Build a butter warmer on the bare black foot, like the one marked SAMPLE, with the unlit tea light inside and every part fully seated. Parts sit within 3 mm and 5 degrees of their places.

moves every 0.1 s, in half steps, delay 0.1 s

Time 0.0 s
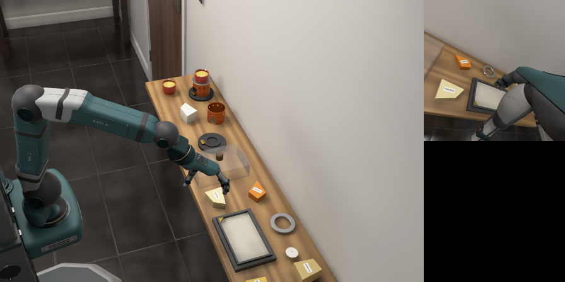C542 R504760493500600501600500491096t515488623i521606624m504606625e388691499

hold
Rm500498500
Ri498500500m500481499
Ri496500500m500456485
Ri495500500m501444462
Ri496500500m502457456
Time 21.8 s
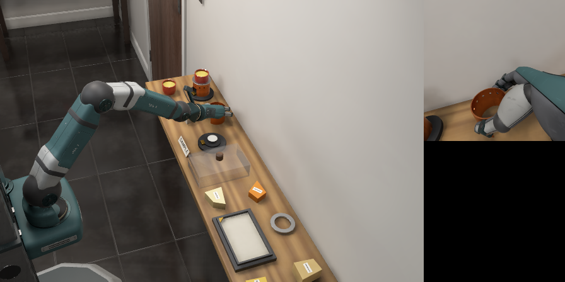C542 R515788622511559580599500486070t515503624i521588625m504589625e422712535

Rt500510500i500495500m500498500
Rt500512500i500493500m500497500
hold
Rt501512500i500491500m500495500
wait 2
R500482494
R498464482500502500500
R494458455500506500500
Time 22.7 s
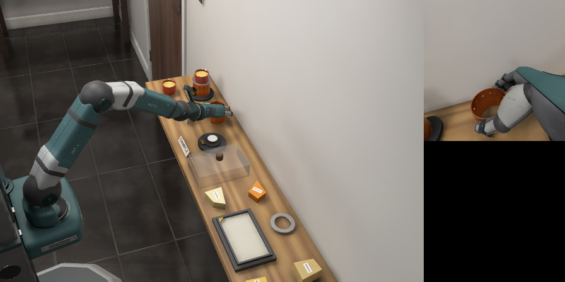C542 R515786621511559580599500486069t515504624i521588625m504589625e422711535

R491462429500508500500
R490468412500510500500
R488474407500512500500
R488478407500512500500
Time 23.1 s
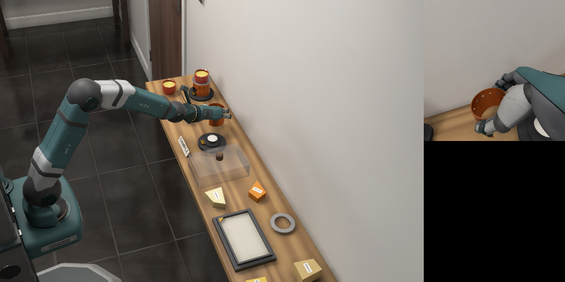C542 R513778606517559579598500479069t515504624i521588625m504589625e416704526

R488480409500512500500
R490490421500510500500
R493502434498510501500
R495516457
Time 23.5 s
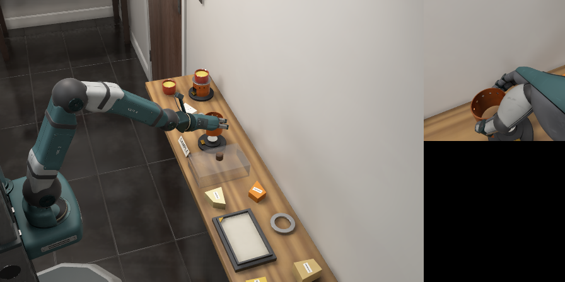C542 R511776587524559577596500471069t515504624i521588625m504589625e408697516

R496522478
R501518491500502500500
R502510495
hold
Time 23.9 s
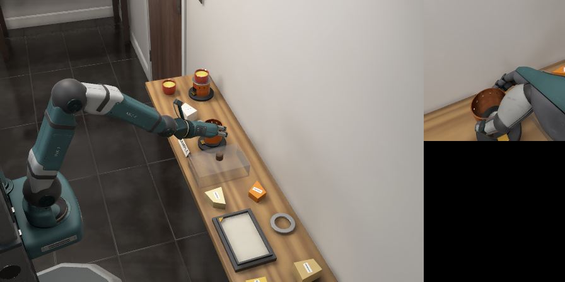C542 R511779584525559577595500469069t515504624i521588625m504589625e408698516

R499500498
hold
hold
R500502500
R500508500499500503500
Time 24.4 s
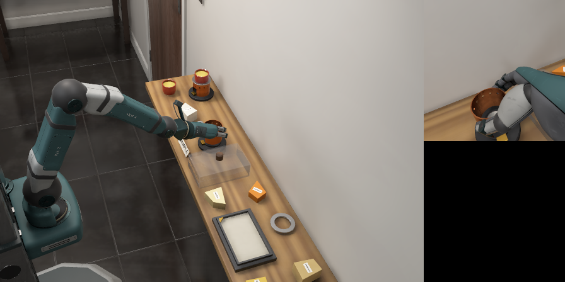C542 R511780583525559577595500469069t515504624i521588625m504589625e408698516

R500514500
R500514500
R500514500
R500514500
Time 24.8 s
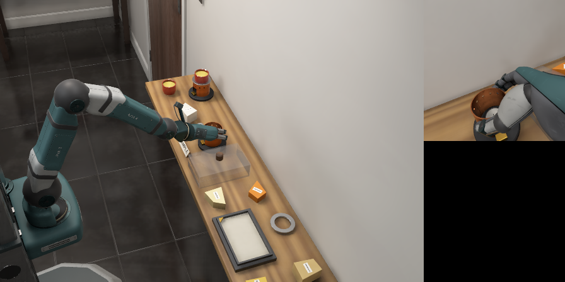C542 R511783584524560576595501469069t515504624i521588625m504589625e410698517

hold
R499502498
R499500498
hold
Rt501509500i500494500m500497499
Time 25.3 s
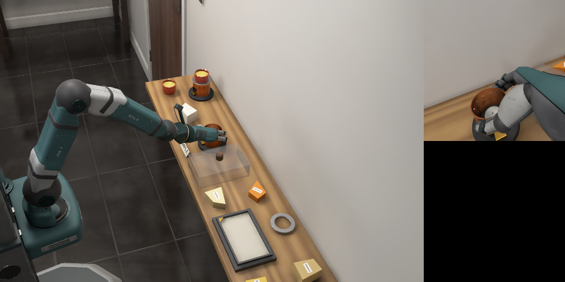C542 R511784583524560576595501469069t515504624i521588625m504589625e411699517

Rt500503500i500498500m500499500
Rt500499500i500501500m500501500
R500500500t500497500i500503500m500503500
Rt500495500i500505500m500505500
Rt500494500i500508500m500507500
Rt500496500i500505500m500504500
Rt500499500
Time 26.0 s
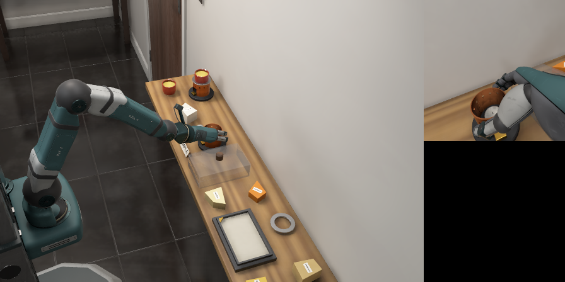C542 R511784583524560576595501469082t515498624i521595625m504595625e411699517

R499498498
R498484484500502500500
R498468465500506500500t500495500i500505500m500505500
R507460438500510500500m500506500
R521460418498516501500i500505500
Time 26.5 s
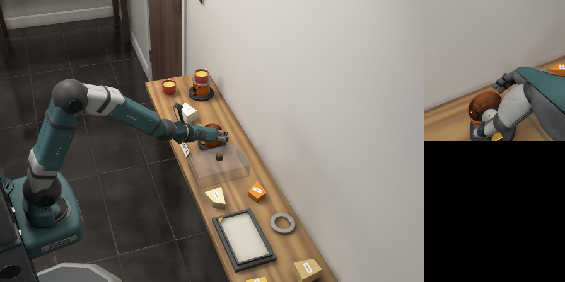C542 R511781580526560576594501467085t515497624i521596625m504596625e408697515

R534468407498518501500
R543476402497520499500
R549482401497520499500
R551486401498520501500
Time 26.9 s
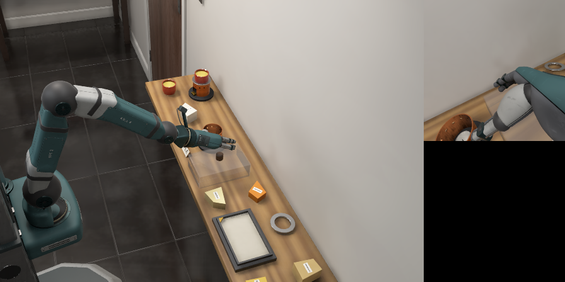C542 R517774561535560572590501456094t515492624i521602625m504601625e404695509

R551490399498520501500
R550492397500520500500
R549496395500520500500
R549500395498520501500
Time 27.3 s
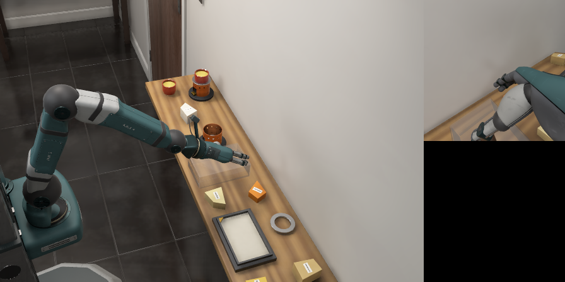C542 R528771541545561566582501443094t515492624i521602625m504601625e406695505

R550504397498518501500
R550508397498518501500
R550516397498518501500
R548520398497518499500
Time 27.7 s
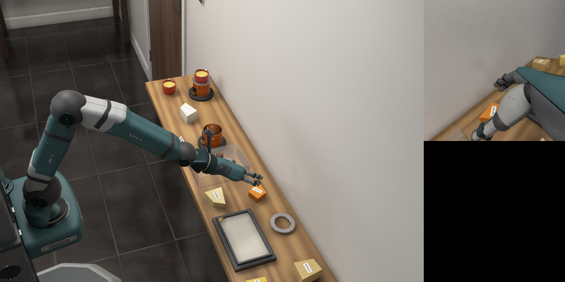C542 R538772520553562558574501433094t515492624i521602625m504601625e412697502

R549526399499516498500
R547528400500516500500
R546532403498516501500
R542532410498514501500
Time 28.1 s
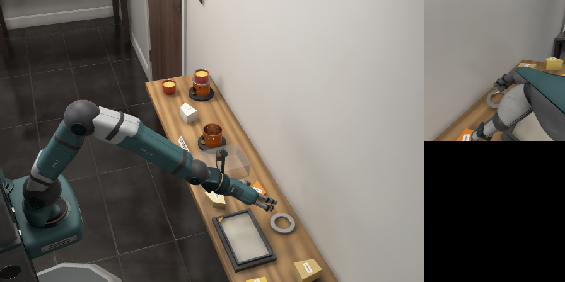C542 R549777499559562551565501424094t515492624i521602625m504601625e422702497

R534528428500510500500
R522520449500508500500
R510512469
R505506483499502498500
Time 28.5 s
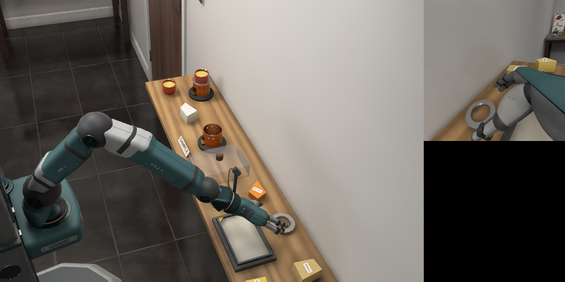C542 R557783484562563546559501419094t515492624i521602625m504601625e430708492

hold
hold
hold
hold
Rt500499500i499500500m500494500
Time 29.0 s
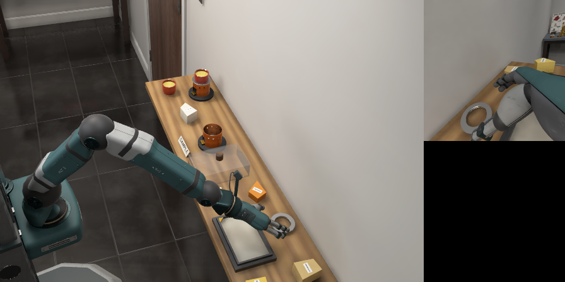C542 R557784482563563545558500419094t515492624i521602625m504601625e430709492

Rt500498500i497502500m500475494
Rt500497499i495503499m501452475
Rt500497499i495503499m502450455
Ri497502499m502468460
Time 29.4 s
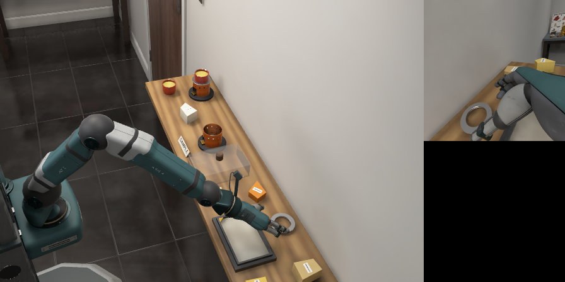C542 R557784482563563545558500419079t515490624i518604624m504564611e430709492

hold
hold
Rm500500494
hold
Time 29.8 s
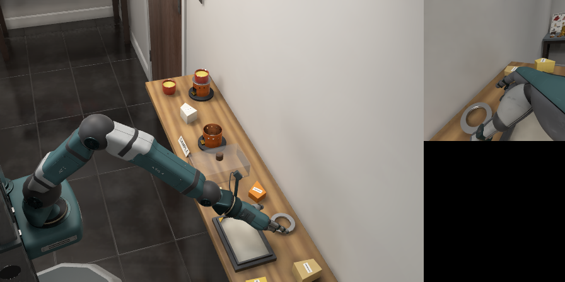C542 R557784482563563545558500419070t515488623i516604624m506543579e430708492

Rt501499500
hold
Rt500504501i499498500
R506508504
R517524513500498500500
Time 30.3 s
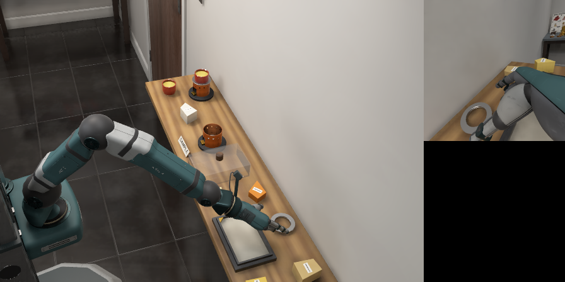C542 R557784482563563545558500419068t515490624i515601625m506544574e431709492

R526536518500496500500
R526538520500496500500i500503499
R522534520500496500500
R519530517
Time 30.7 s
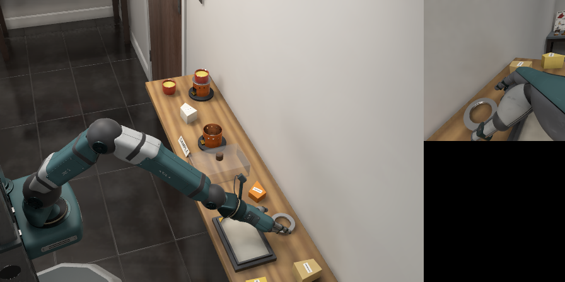C542 R562791486562563547560500420063t515492624i515597626m506544574e437714492

R517528513500498500500
R517524511500498500500t500501500
R512518509t500505501i500502500
R506510504t500509502i500497501m501500498
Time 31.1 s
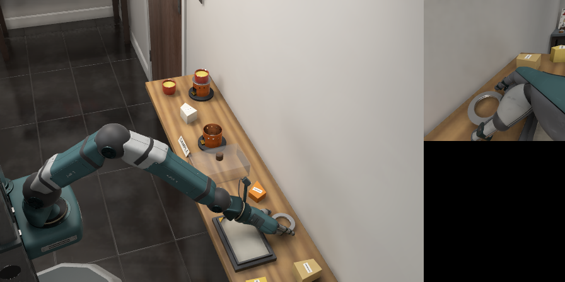C542 R565796489561563548562500421063t515492624i515597626m506544574e440718493

Rt500504501i500501500m501500500
R501500502t500507501i500496501m500500498
Rt500507501i500495501m500500497
Rt500511501i500490502
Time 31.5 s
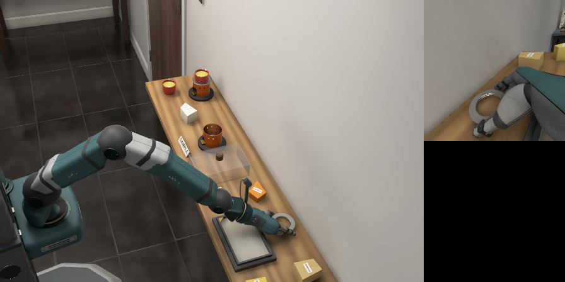C542 R566797490561563548562500421057t515499625i515597626m506544573e441719493

Rt500510501i501491501m500500497
Rt500510500m500500497
Rm500500497
Rt499510500i500492501m500500497
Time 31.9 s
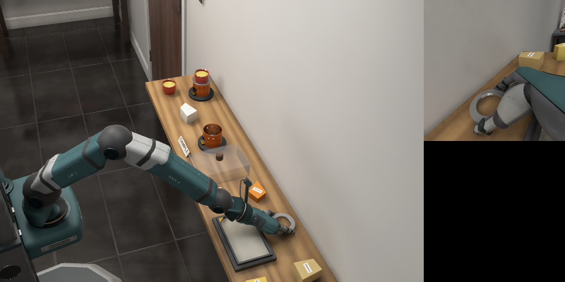C542 R566797490561563548562500421051t516502626i515592627m506544569e441719493

Rt499510500i500490501m500500497
Rt499511500m500500497
Rm500500497
R498496501
R496478506500498500500
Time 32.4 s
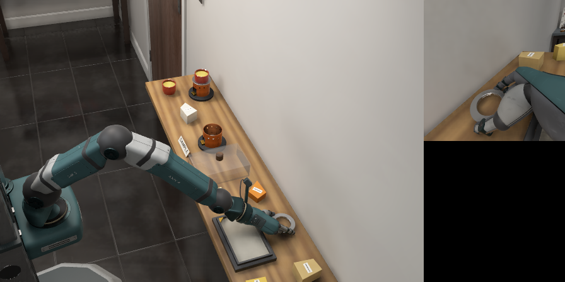C542 R566797490561563548562500421050t516503625i515592627m506544564e441719493

R489456517t500511500i500489500m500501499
R478440538500494500500
R465434557500492500500
R459434570500490500500t502512500i500488501
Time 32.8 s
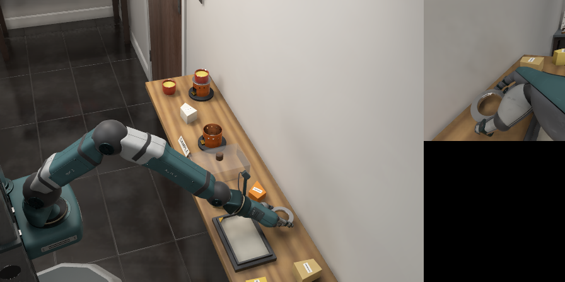C542 R564790494560563550563500423050t514504625i515593626m506545563e437714495

R455438576500488500500
R455446580500486500500
R452452585500486500500t502512500i501487501
R452460590500484500500
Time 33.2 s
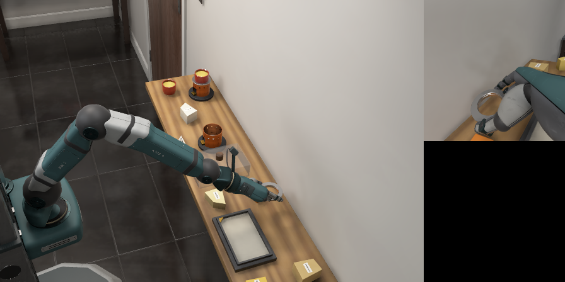C542 R554777509556563554570500428050t515504625i514593626m506545563e426705499

R450468590500484500500
R447478594501484502500
R445486594501482502500
R447494596500482500500
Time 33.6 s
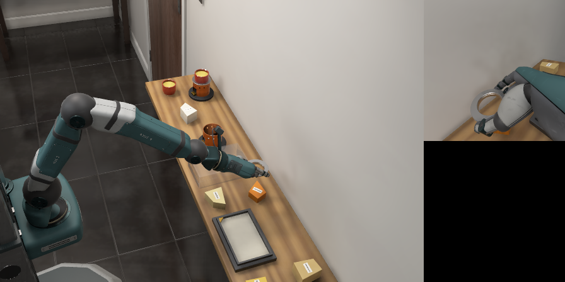C542 R543770527550563560577500436050t516504625i514593626m506545563e416699504

R447498596500482500500
R445502596500482500500
R445502596500482500500
R445502596501480502500
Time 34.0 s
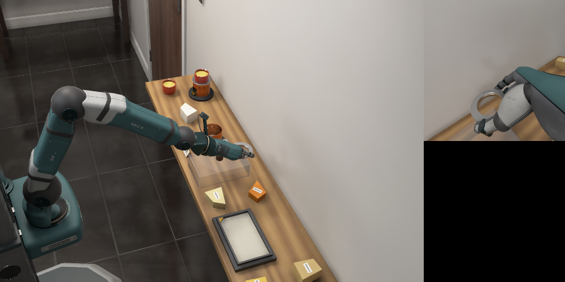C542 R532770547541563566585500447050t516504625i514593626m506545563e410697507

R445506596501480502500
R445506596500480500500
R447508594500480500500
R452512585500482500500
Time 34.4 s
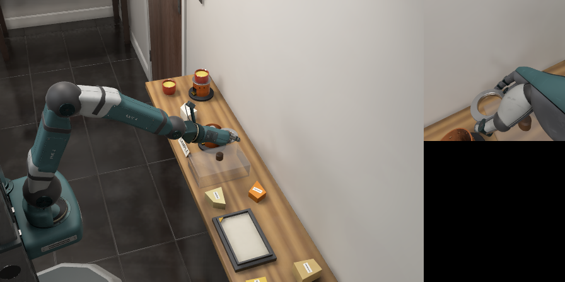C542 R519771569530563571592500461050t516504625i514593626m506545563e406696511

R458516573502486499500
R470520551503490501500
R481520530501494502500t500512500
R491516516500496500500
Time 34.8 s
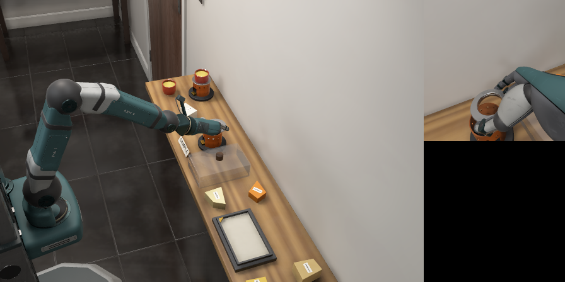C542 R512774581524563574595500469050t516504625i514593626m506545563e406696514

R495508508
R497502503
hold
hold
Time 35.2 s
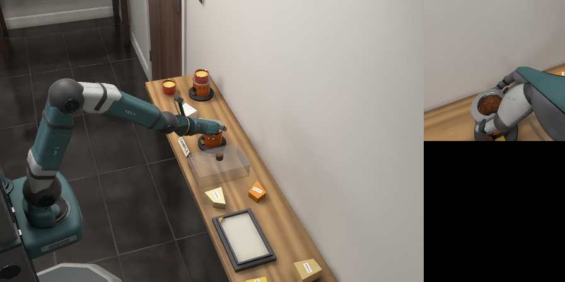C542 R510777583523563574596500471050t515504625i514593626m506545563e407697515

R499502503501500502500
R498506505
R497510503
R498512501
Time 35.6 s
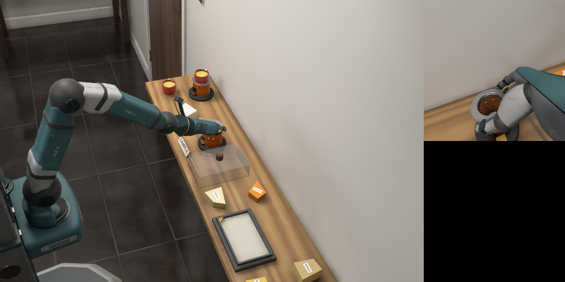C542 R510778584522563575596501471050t515504625i514593626m506545563e407697515

R499514498
R500514500
hold
hold
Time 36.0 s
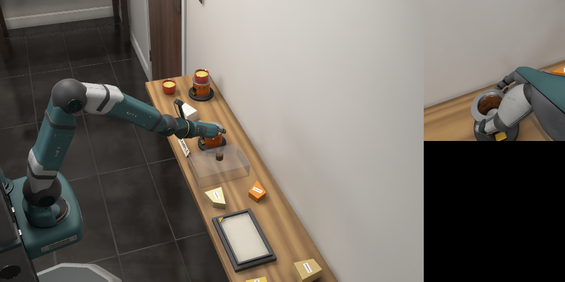C542 R510781584522563575596501471050t515504625i514593626m506545563e408698516

hold
R499500498
Rt501509501i501490501
Rt500503500i500497500
Rt500499500i500501500
Rt500497500i500503500
Rt500497500i500503500
Ri500502500
Rt500495500m500499503
Rm500499506
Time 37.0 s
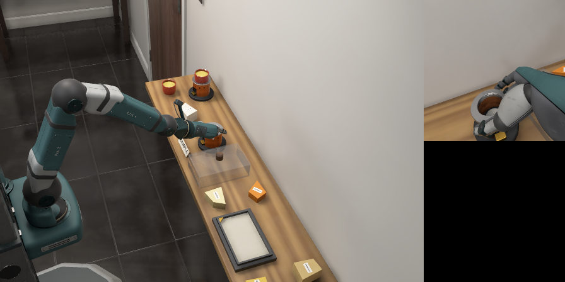C542 R510781584522563575596501471056t515500625i514597626m506545563e408698516

R499498498t500496500i500501500
R494482489m500500506
R486466486t501504500i501498500m500500507
R469466513502496499500t500504500i501498500
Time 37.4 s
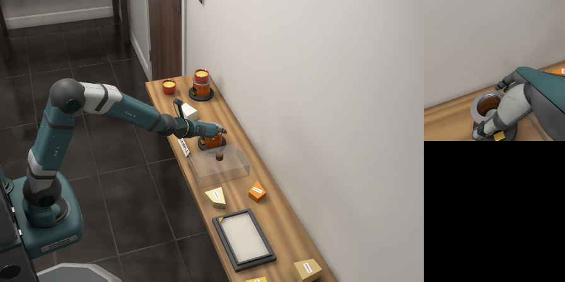C542 R509778582522563574596501470061t515495625i514598626m506544570e407697515

R455478552502488499500m500500503
R450492580504484499500t500502499i500498499
R450500590504482499500t500499500i500501500
R450504597504482499500t500504500i500497500m500500499
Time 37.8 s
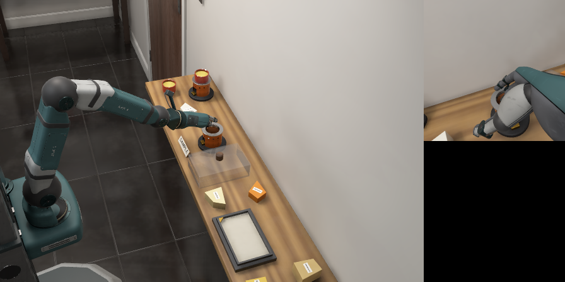C542 R500774593517561577598501479054t515500624i515594626m506544574e402695515

R449506599504482501500t500501500i500501500m499500500
R446506598504482501500t500506500i500494500m500500499
R445506596504482499500t500510501i500490501m500500497
R447504596504482499500t500514501i500486501
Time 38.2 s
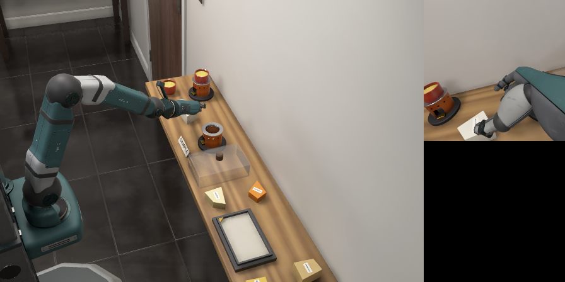C542 R489775614506559580600501492050t515503625i515592626m506544574e403697522

R448504597504482499500t500495499i500503499m500500501
R448506597504482501500t500491499
R447506596504484501500
R449506593504484501500
